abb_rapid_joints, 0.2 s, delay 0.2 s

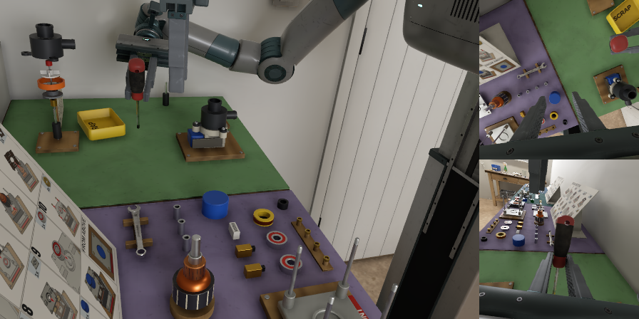R joints 19 30 8 86 92 -93 105, 603 -296 153, 23 89 -40, 97 -22 6, 26. L joints 94 3 -96 90 94 -84 72, 552 -106 250, -1 1 -100, -26 -96 0, 56. Torso joints 870. Base. Camera 683 579 484, -31 -82 -48, -95 30 10
T_ROB_R: MoveAbsJ [18.6,29.6,7.9,85.6,92.2,-93.1,104.9], vmax, fine, tool0;
T_ROB_R: g_MoveTo 26.3;
T_ROB_L: MoveAbsJ [93.7,2.7,-96.5,90.0,94.0,-84.0,71.6], vmax, fine, tool0;
T_ROB_L: g_MoveTo 55.8;
Set_torso [869.8];
Set_base [0.0,0.0,0.0];

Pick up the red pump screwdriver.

T_ROB_R: MoveAbsJ [18.4,19.1,11.4,75.8,102.1,-91.0,97.7], vmax, fine, tool0;
T_ROB_R: g_MoveTo 0.5;
T_ROB_L: MoveAbsJ [94.0,-13.4,-94.9,60.4,96.3,-87.0,58.2], vmax, fine, tool0;
Set_torso [870.9];
